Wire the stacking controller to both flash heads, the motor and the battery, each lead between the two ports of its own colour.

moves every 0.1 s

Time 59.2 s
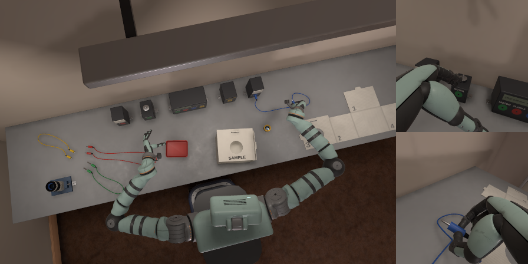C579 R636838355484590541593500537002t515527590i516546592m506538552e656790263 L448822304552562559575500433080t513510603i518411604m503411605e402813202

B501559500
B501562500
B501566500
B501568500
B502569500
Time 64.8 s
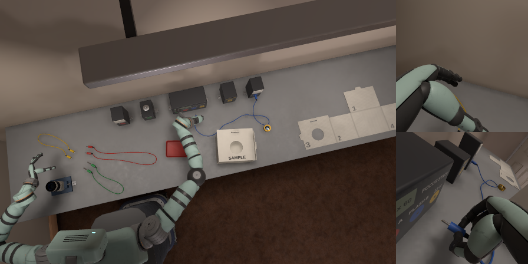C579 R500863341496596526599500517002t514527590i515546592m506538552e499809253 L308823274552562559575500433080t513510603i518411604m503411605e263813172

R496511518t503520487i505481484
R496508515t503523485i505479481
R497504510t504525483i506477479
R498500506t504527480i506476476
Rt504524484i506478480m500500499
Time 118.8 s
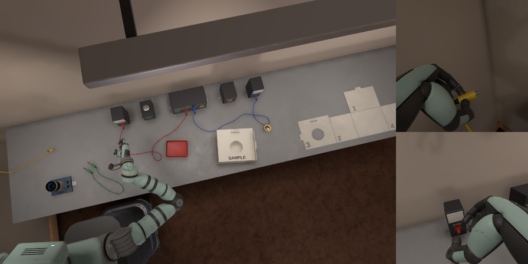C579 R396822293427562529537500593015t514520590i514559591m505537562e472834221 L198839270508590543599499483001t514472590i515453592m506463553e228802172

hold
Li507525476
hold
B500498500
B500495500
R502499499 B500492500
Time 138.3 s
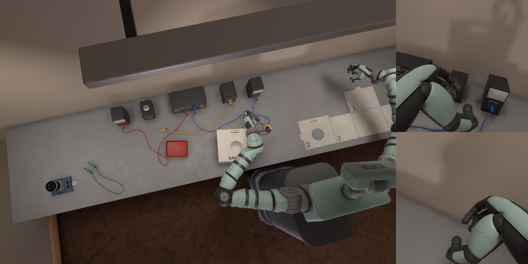C579 R707821389449585488477500597015t514520590i514559591m505537562e764817312 L576822334552562559575500434015t514480590i514441592m506464562e527798229

B500559498
B500561499
B501563499
B501565499
B500567498
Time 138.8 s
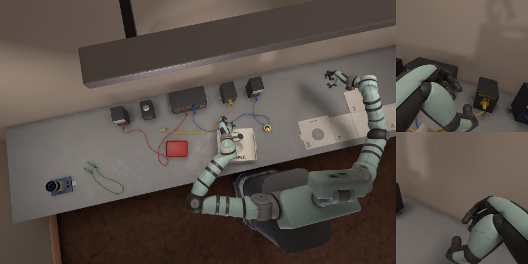C579 R675821380449585488478500597015t514520590i514559591m505537562e730817303 L543822327552562559575500433015t514480590i514441592m506464562e494798222

B500569498
B500570499
B500571499
B501572498
B501573498
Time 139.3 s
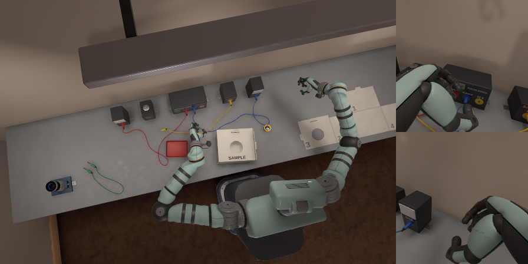C579 R634821370448585489478500598015t514520590i514559591m505537562e692817294 L502822318553562558574500433015t514480590i514441592m506464562e455798214

B500574499
B500574499
B501574498
B501574498
B500573498
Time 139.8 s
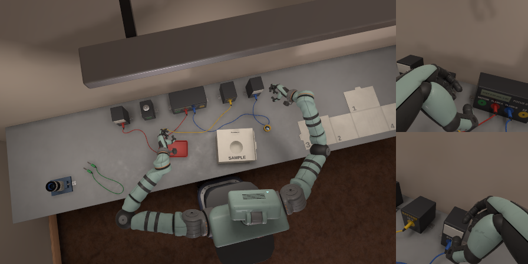C579 R599821362448585489479500598015t514520590i514559591m505537562e653817284 L466822310553562558574500433015t514480590i514441592m506464562e415798206

B500573498
L501498498 B500572499
B500571499
B501570498
B501569498
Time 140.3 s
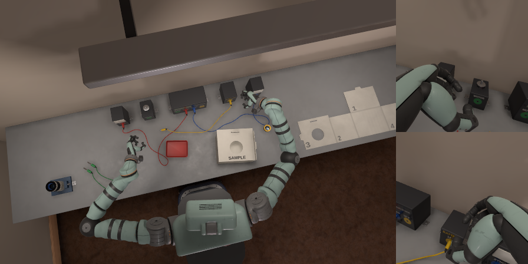C579 R556821352448585490480500598015t514520590i514559591m505537562e614817275 L423822301553562558573500432015t514480590i514441592m506464562e376798198

B500567499
B500565499
B500563499
B500561498
B500559498
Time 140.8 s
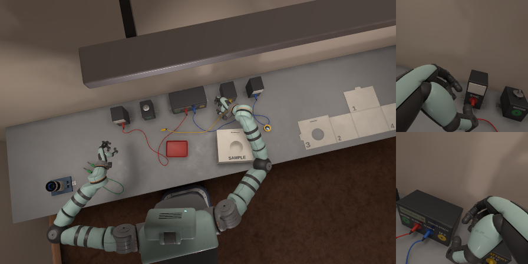C579 R522821344448585490480500598015t514520590i514559591m505537562e579817266 L389822294554562557573500432015t514480590i514441592m506464562e340798191

B501556499
B501553499
B500550499
B500547499
B500545499
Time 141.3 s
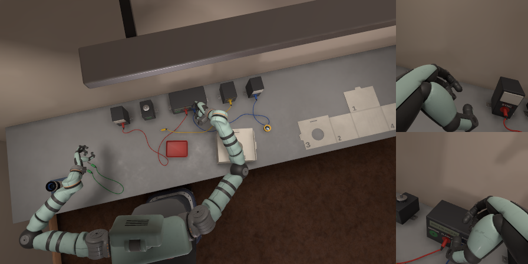C579 R496821338448585490481500598015t514520590i514559591m505537562e551817260 L363823289554562557573500431015t514480590i514441592m506464562e312798186

B500541499
B500538499
B500534499
B500531499
B500527500
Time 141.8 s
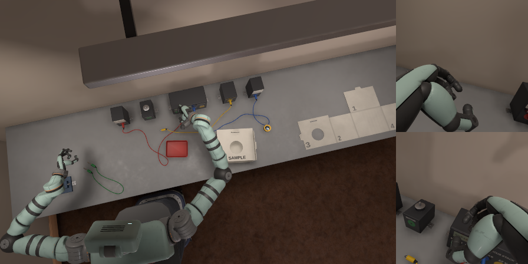C579 R474821333448585490481500598015t514520590i514559591m505537562e531817255 L340823284554562557572500431015t514480590i514441592m506464562e292798182

B500523500
B500519500
B500515499
B500511499
B500508500
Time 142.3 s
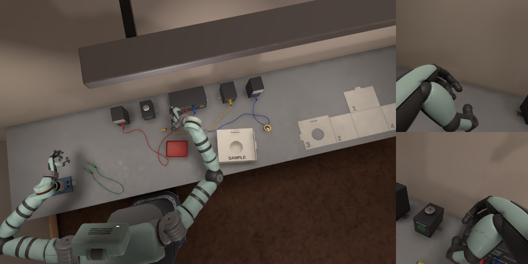C579 R465821331448585490481500598015t514520590i514559591m505537562e521817253 L331823283554562557572500431015t514480590i514441592m506464562e282798180

hold
hold
hold
hold
hold
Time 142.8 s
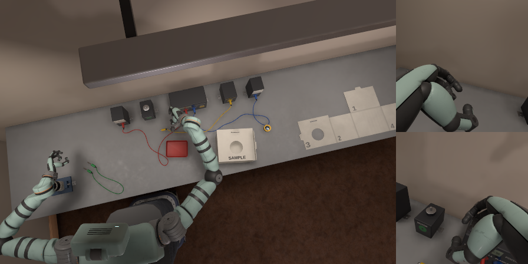C579 R464821331448585490481500598015t514520590i514559591m505537562e520817253 L330822282554562557572500431015t514480590i514441592m506464562e281798180

hold
R499506498
R499515498
R499524498500499500500
R499531497
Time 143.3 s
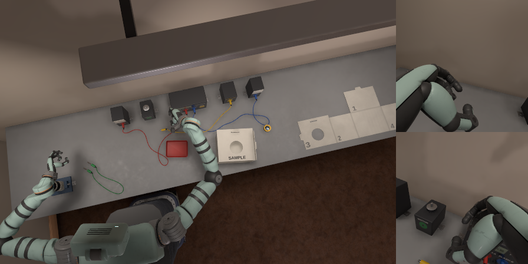C579 R463828331448585490480500598015t514520590i514559591m505537562e520821252 L330822282554562557572500431015t514480590i514441592m506464562e281798180

R499537496500499500500
R498540496
R497540496500499500500
R496539496500499500500
R493536496500499500500e489523493
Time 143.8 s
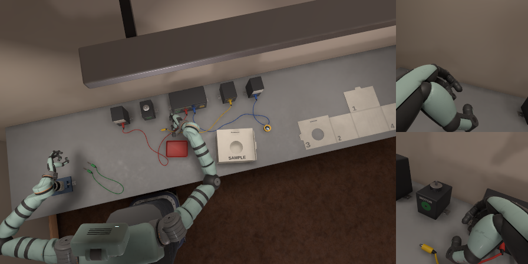C579 R462850329448585489478500598015t514520590i514559591m505537562e519833246 L330822282554562557572500431015t514480590i514441592m506464562e281798180

R489533496
R486530495
R484527495
R483523495
R485521495
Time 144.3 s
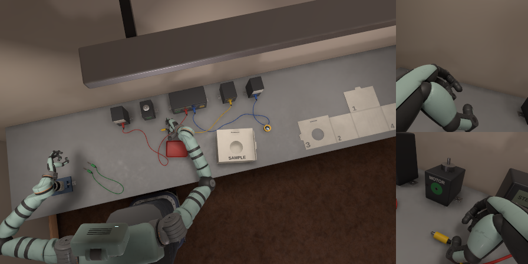C579 R455866327449585488478500597015t514520590i514559591m505537562e512843243 L330822282554562557572500431015t514480590i514441592m506464562e281798180

R488516496
R491510497
R496504498
hold
hold
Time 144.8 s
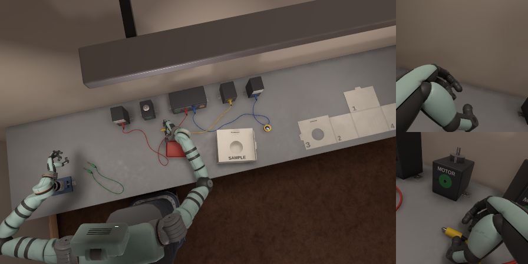C579 R450873326449585488478500598015t514520590i514559591m505537562e510846243 L330822282554562557572500431015t514480590i514441592m506464562e281798180

R500503499t501502500i500498500
R499507499t501505500i501496500
R498508499500499501500i501496500
R499507499i500496500
R500504499t500502500i500496500
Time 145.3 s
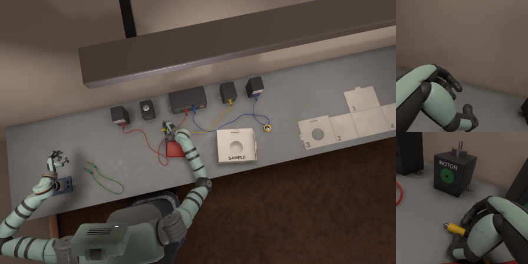C579 R449876326448584488477500597009t515524590i515555591m505537562e509847242 L330822282554562557572500431015t514480590i514441592m506464562e281798180

Ri500496500
Rt500502500i501496500
Rt500502500i500496500
Rt500503500i500496500
Rt500503500i500496500
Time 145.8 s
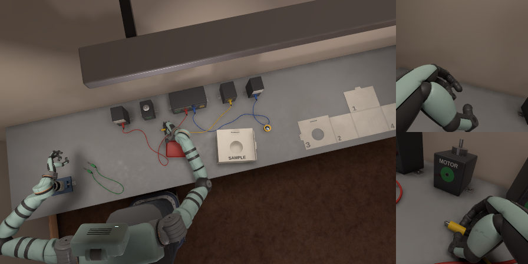C579 R449877326448585488477500597004t515526591i515550591m505537562e508847242 L330822282554562557572500431015t514480590i514441592m506464562e281798180

R500498499t500501499i500498499
R500493499t501509495i502491495m500500498
R500488499500501500500t502518489i504484488m500500497
R500481499501504500500t502517490
R501476498501508500500t502514493i503487492m500500497
